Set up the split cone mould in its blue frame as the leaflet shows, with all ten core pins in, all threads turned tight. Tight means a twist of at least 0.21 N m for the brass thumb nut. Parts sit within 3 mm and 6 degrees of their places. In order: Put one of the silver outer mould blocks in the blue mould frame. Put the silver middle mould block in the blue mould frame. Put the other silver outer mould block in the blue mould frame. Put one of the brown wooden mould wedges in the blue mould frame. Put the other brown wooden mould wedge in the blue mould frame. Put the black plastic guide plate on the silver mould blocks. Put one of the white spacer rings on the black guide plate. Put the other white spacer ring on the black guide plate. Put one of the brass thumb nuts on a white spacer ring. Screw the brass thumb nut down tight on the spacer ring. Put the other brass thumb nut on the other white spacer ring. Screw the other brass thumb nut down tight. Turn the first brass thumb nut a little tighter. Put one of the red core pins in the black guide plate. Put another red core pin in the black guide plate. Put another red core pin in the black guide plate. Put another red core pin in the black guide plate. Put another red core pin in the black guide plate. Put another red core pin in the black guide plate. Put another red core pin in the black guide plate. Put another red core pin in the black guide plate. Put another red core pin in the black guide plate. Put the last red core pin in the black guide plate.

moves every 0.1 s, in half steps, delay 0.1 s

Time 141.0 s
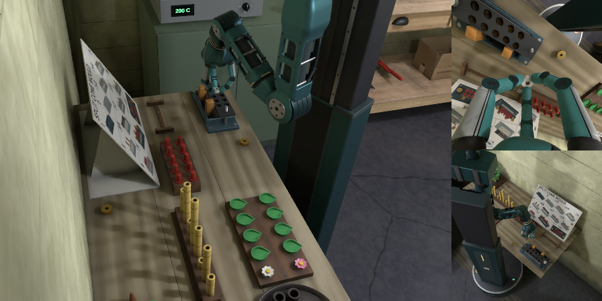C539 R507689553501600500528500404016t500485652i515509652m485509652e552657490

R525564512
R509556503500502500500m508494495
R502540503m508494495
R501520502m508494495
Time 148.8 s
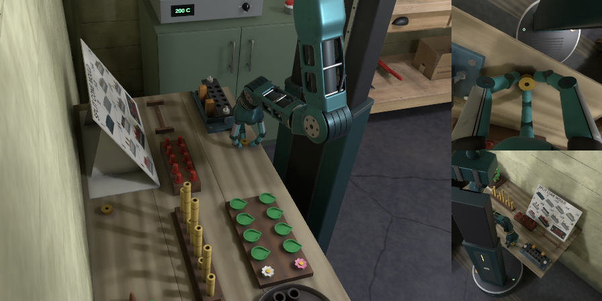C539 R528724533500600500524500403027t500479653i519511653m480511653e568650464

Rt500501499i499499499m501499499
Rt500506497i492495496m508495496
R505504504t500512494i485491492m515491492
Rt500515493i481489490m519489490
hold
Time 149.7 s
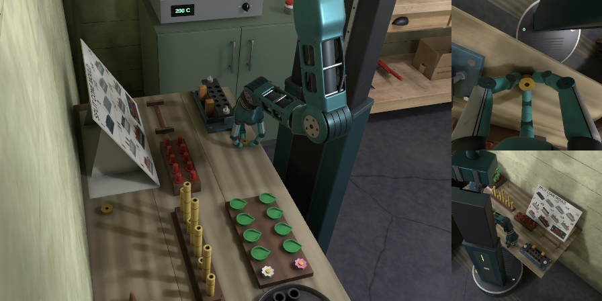C539 R528723533500600500524500403024t500481652i518510652m482510652e568650463

R492446523
R480438541
R470434555
R463434562
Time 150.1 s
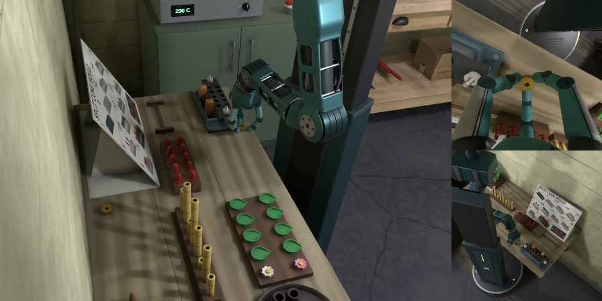C539 R523709540500600501524501403024t500481652i518510652m482510652e564653469

R460434565
R461440563
R468468552
R477500538
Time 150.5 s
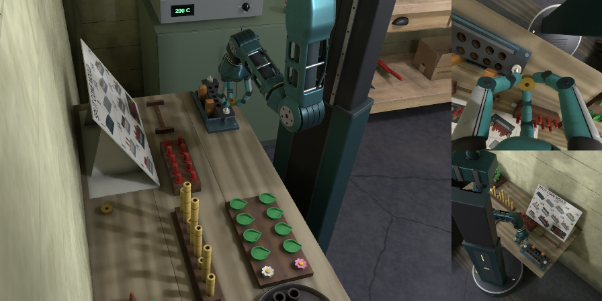C539 R514697553500600500524500403024t500481652i518510652m482510652e555657484

R490520521
R498526508
R504520502
hold
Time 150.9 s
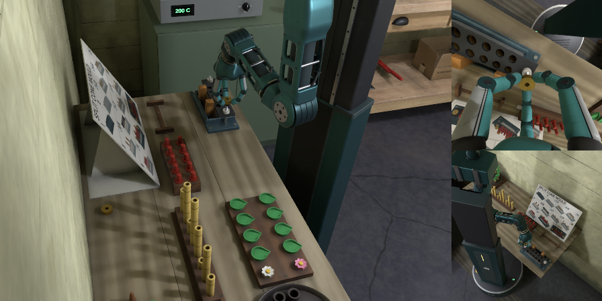C539 R513701556500600500524500403024t500481652i518510652m482510652e554657486

hold
hold
R501508502502500499500
R501512502
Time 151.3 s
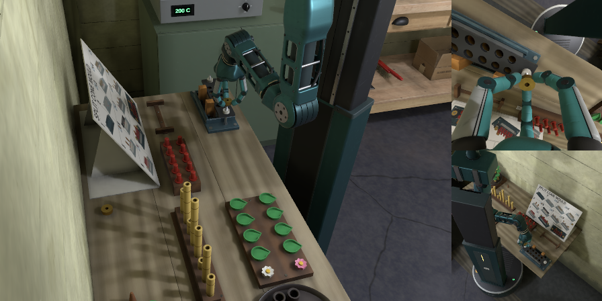C539 R513702556501600501524501403024t500481652i518510652m482510652e554657486

R501512502
R502512503
R504512502
R504514502
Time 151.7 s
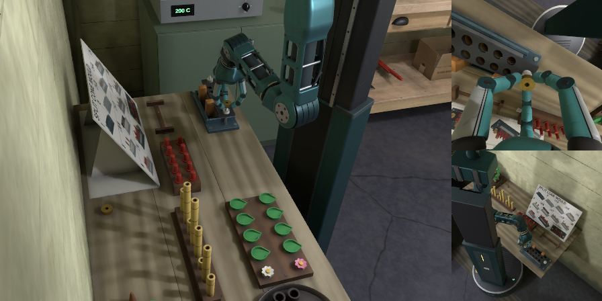C539 R513704556501600501524501403024t500481652i518510652m482510652e554657485

R501514502
R501510502
hold
R503504501500502500500
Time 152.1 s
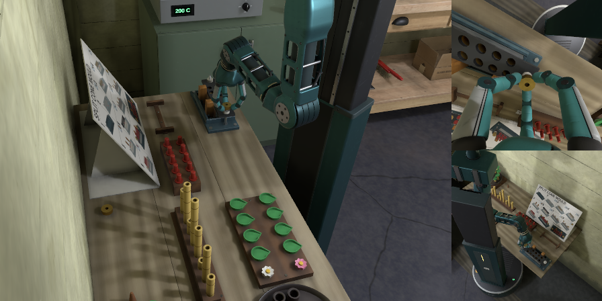C539 R512706556501600501524501403024t500481652i517510652m482510652e554657485

R504504502500516500500
R504504502500530500500
R503504501500536500500
R503504501500536500500
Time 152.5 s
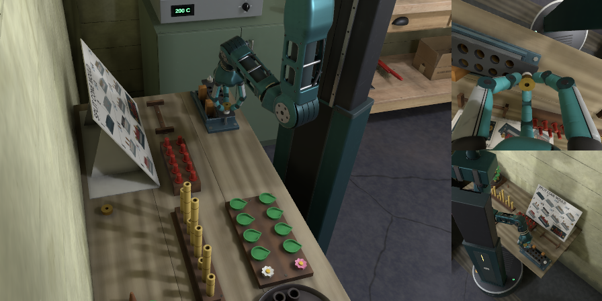C539 R513706556501600502506501400024t500481652i517510652m482510652e554657486

R502504503500536500500
R502504503498536501500
R501504502500536500500
R501504502500534500500
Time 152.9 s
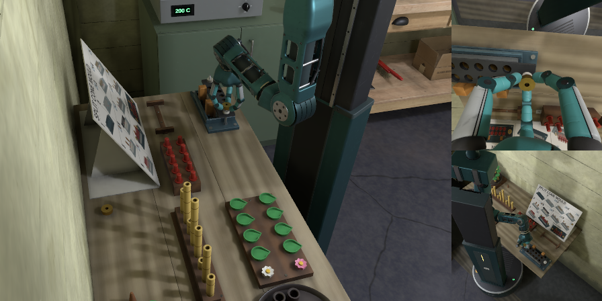C539 R513706556501600501479502402024t500481652i517510652m482510652e552657489

R501504502500522500500
hold
hold
Rt500511495i487492493m513492493
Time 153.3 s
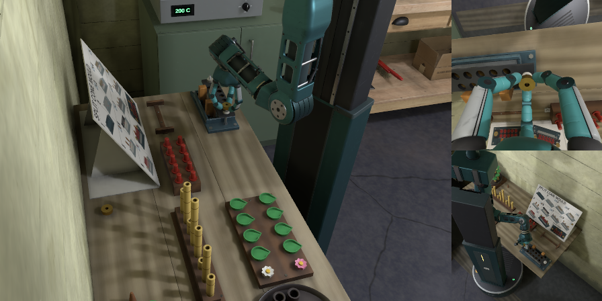C539 R513706556501600502469502405025t500480652i518510652m481511652e551657490

Rt500504498i495497498m505497498
Rt500499500i501500500m499500500
Rt500499500
Rt500498500i501501500m499501500
Rt500498500i502501500m498501500
Rt500494500i505503500m495503500
Rt500492500i506504500m494504500
hold
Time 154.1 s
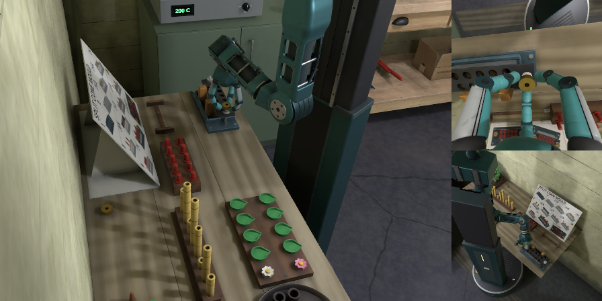C539 R512706556501600501469502405035t500475652i522513652m477513652e551657490

hold
hold
hold
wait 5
R529500507498500501500
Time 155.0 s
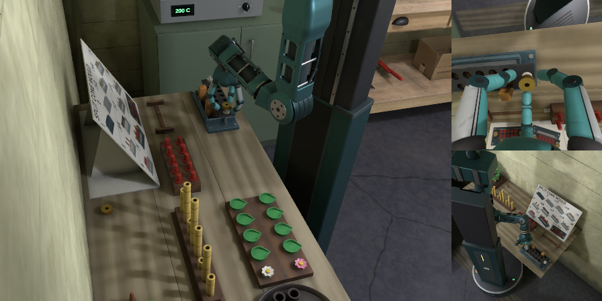C539 R512706556501600501469502405044t500470652i526515652m474515652e551657490

R549498515497500502500
R521500530
R483502539m508495498
R457502525m511494498
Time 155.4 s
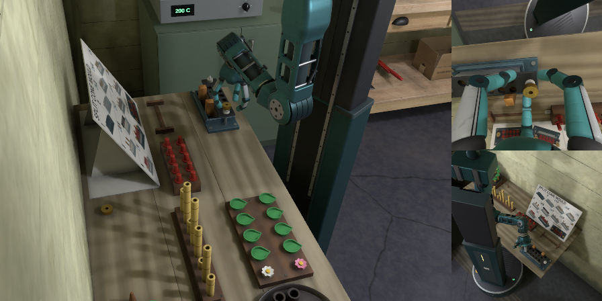C539 R515706561500600500469500405046t500470652i526515652m471517653e549658492

R446502499m505497499
R455502470m501500500
R466502448
R498502445i488493498
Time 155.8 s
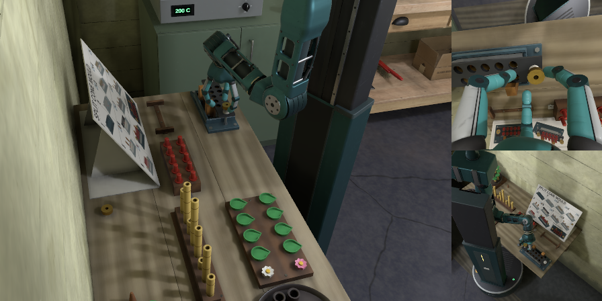C539 R507706555500600500470500405046t500470652i530517653m475515652e548658494

R531504454i495497499
R555504481i499499500
R575506499
R559504522t500512498
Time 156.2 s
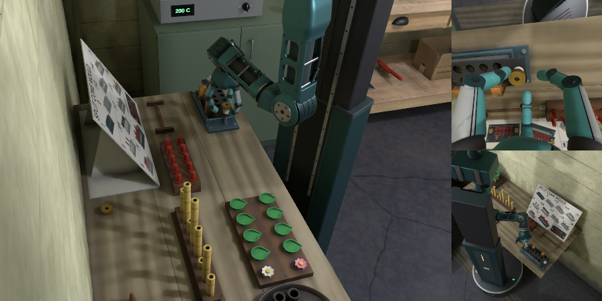C539 R515706551500600500470500405045t500466653i525515652m475515652e555657486

R530502547
R494502558t500501500
R467502564t500499500
R452504540m512493498
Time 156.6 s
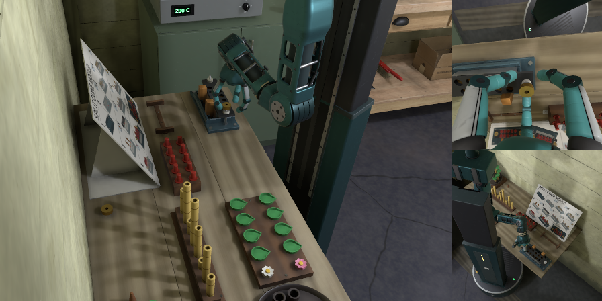C539 R515706560500600500470500405045t500471652i525515652m470517653e550658492

R448502502t500499500m505497499
R459500465m501499500
R466502441m499501500
R495504443i488493497
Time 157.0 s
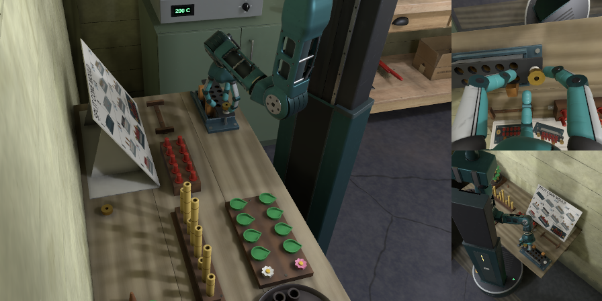C539 R507706555500600500470500405046t500470652i530517653m475515652e549658494

R528504456i495497499
R556504483i499500500
R576506501t500508498
R561504521t500512498
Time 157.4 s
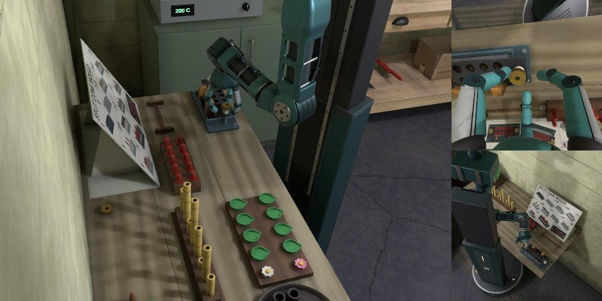C539 R515706551500600500470500405045t500467653i525515652m474515652e555657486

R531500544t500505499
R493502556t500501500
R467502564t500498500m508495498
R452504540m512493497
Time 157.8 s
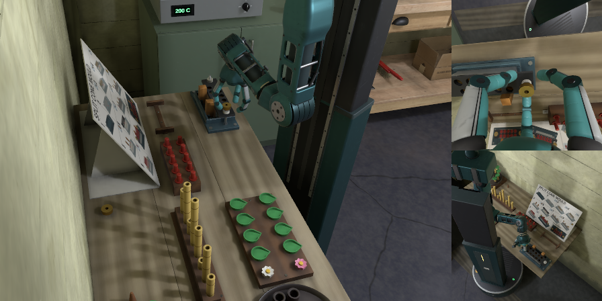C539 R515706560500600500470500405045t500471652i526515652m470517653e550658492

R448504502m505497499
R459502465m501500500
R467502442i491495498
R495502443i488493497
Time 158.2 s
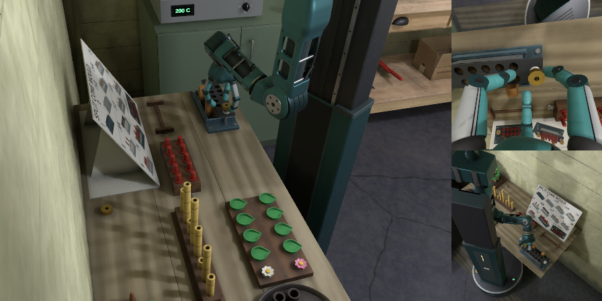C539 R507706555500600500470500405046t500469652i530517653m475515652e549658494

R528504456i495497499
R555504481i499500500
R575506499t500508499
R561504521t500512498
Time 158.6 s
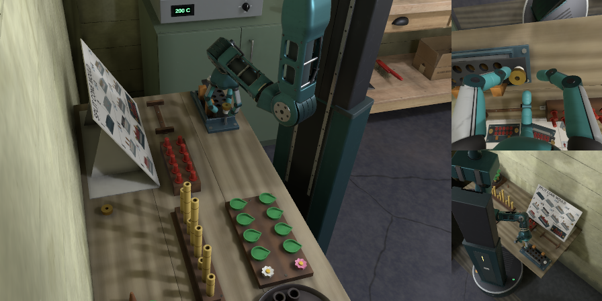C539 R515706551500600500470500405045t500466653i525515652m475515652e555657486

R532502546
R494502558t500501500
R465502566t500499500
R452506540t500498500m512493498
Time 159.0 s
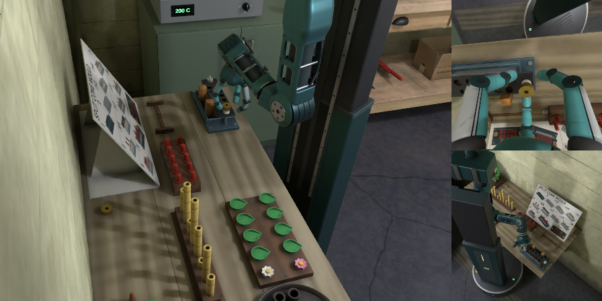C539 R515706560500600500470500405045t500471652i525515652m470517653e549658492

R449504504m505497499
R459500465i499499500m501499500
R466500441i491495498
R493502441i488493497m499501500
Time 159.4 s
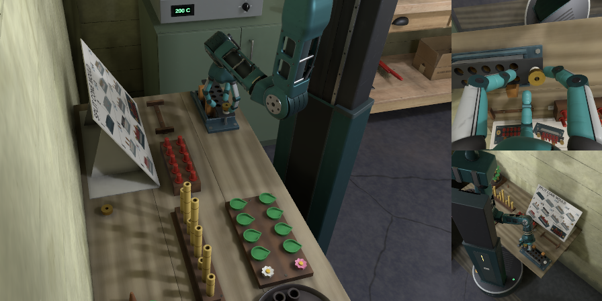C539 R507706555500600500470500405046t500470652i530517653m475515652e549658494

R526504457i495497499
R555506484i499500500
R578508500t500508499i501501501
R563504520t500512498
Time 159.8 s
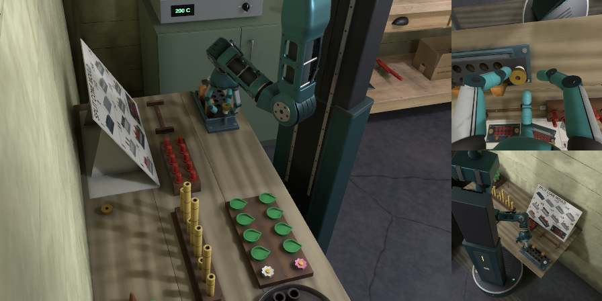C539 R515706551500600500470500405045t500467653i525515652m474515652e555657486

R531500544t500505499
R493502556t500501500
R465502566t500498501m508495499
R451504541m512493498
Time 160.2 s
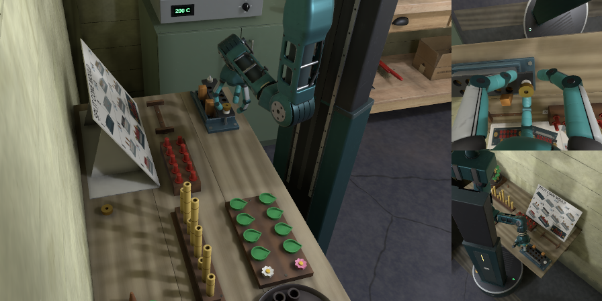C539 R515706560500600500470500405046t500471653i526515653m470517653e550658492

R449502504t500499500m506497499
R459500465i498499499m501499499
R468502440i490494498m499501500
R495504440i487493497
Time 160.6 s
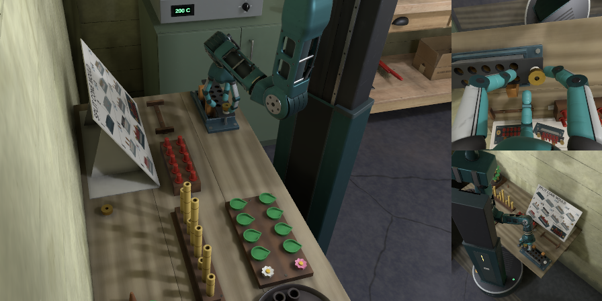C539 R507706555500600500470500405046t500470653i530517653m475515652e549658494

R526504457i495497499
R555504484i500500499
R578506500t500508498i501501500
R565504520t500512497
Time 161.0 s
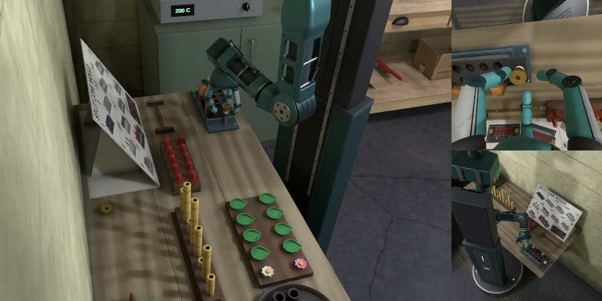C539 R515706551500600500470500405045t500467653i525515652m474515652e555657486

R532502546t500505499
R491502557t500501500
R464502564t500498500m509495498
R452506540t500498500m512493497
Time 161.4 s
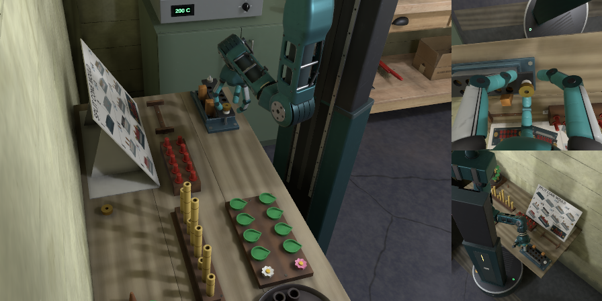C539 R515706560500600500470500405045t500471652i526515652m470517653e550658492

R449502504m505497499
R459500465m501500500
R466502441
R495502443i488493498
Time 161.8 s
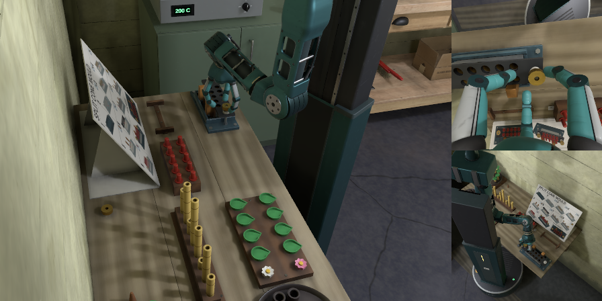C539 R507706555500600500470500405046t500470652i530517653m475515652e549658494

R528504456i495497499
R556504483i499499500
R576506501t500508499
R561504521t500512498
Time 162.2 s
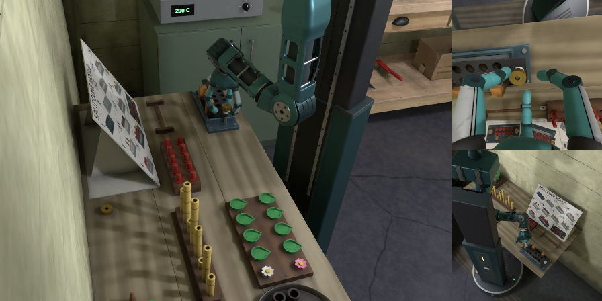C539 R515707551500600500470500405045t500467653i525515652m475515652e555657486

R530500540
R484502530t500501500
R455504519t500498500
R465504510m507496498
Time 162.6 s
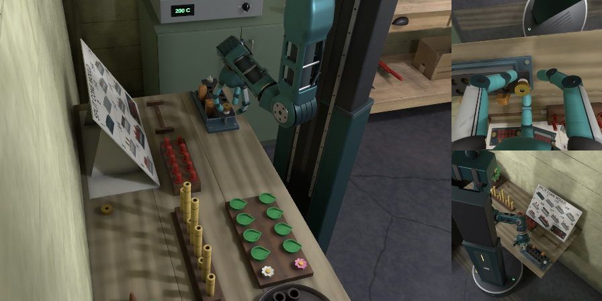C539 R514706555500600500470500405044t500471652i525515652m472516653e552657490

Rt500499500m502499500
hold
hold
hold
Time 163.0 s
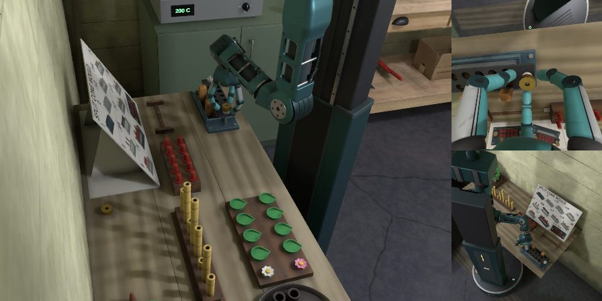C539 R513706555500600500469500405043t500470652i525515652m474515652e551657491

hold
R498504508
R500504507
hold
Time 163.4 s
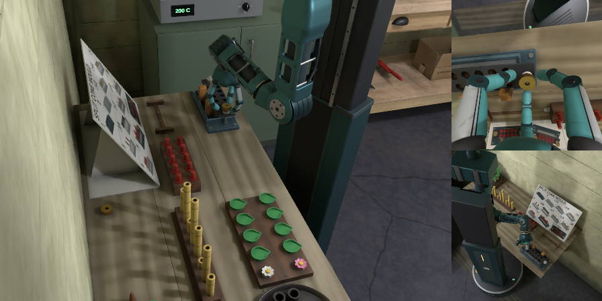C539 R512707556500600500469500405043t500470652i525515652m474515653e551657491

R503502501
hold
hold
R528502509
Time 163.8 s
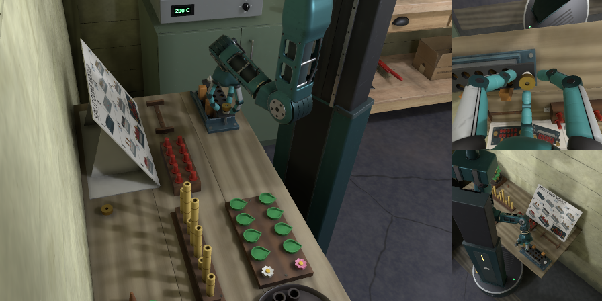C539 R512707556500600500469500405043t500470652i525515652m474515653e551658491

R547502516
R522502528
R485504537
R457504525m509495498
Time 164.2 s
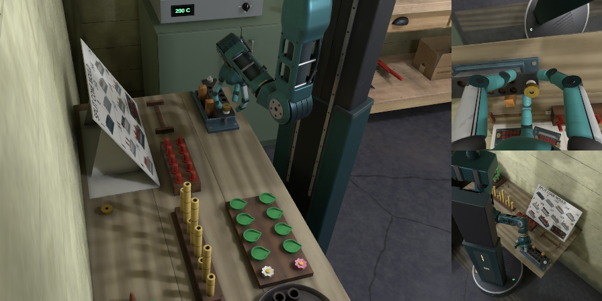C539 R515707561500600500469500405045t500470652i525515652m471517653e549658493

R444502500m504498499
R452502470m501500500
R464502447
R497504446i487492497
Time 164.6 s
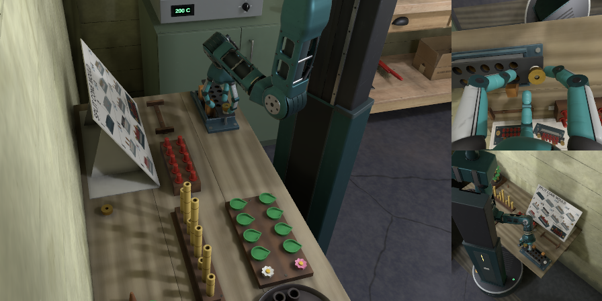C539 R506707556500600500470500405047t500470652i530518653m474515653e548658494

R531504454i494496498
R555502481i499499500
R573506500
R559504522t500511498i501501501
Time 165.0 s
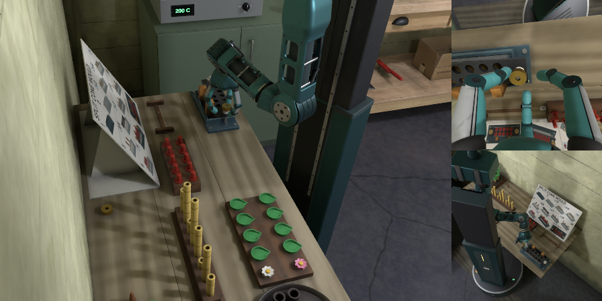C539 R515707551500600500470500405045t500467653i525515652m474515653e555657486

R530500547t500505499
R494502558t500501500
R467504562m509495498
R453504537t500499501m511493497
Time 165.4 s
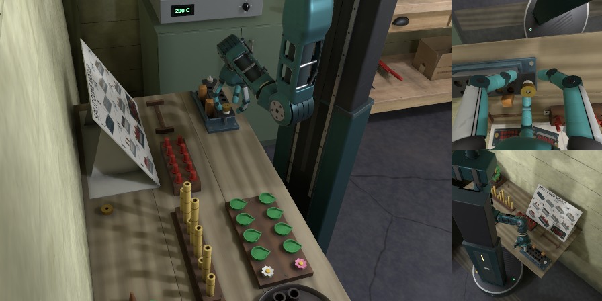C539 R515707561500600500470500405045t500471652i526515653m471517653e549658493

R448502502t500499500m504497498
R456500465i498499499m501500500
R465500442i490494498
R495502443i486492497m499501501
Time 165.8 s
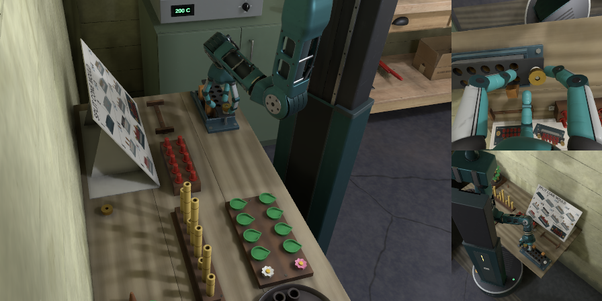C539 R507707556500600500470500405046t500470652i530517654m475515652e548658494

R528504456i494496498
R555504484i499500500
R576506501t500506499
R564504522t500510498
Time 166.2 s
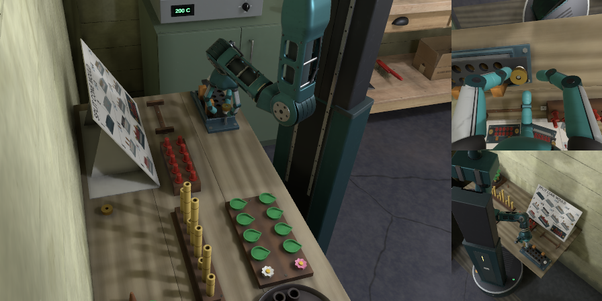C539 R515707551500600500470500405045t500467653i525514652m474515653e555657486

R530502543i501501500
R483502531t500501500m502499499
R455504516t500499500m509495498
R466504507m508495497
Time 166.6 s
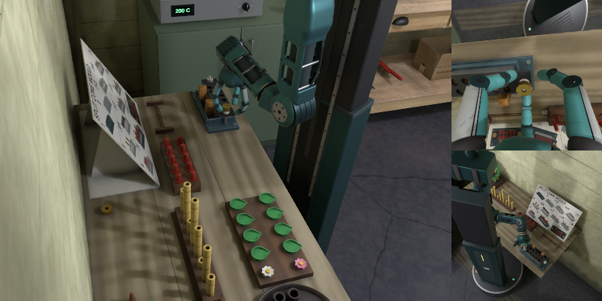C539 R513707556500600500470500405044t500471652i526515652m472516653e551657490

Rm502499499
hold
Rm499501501
hold
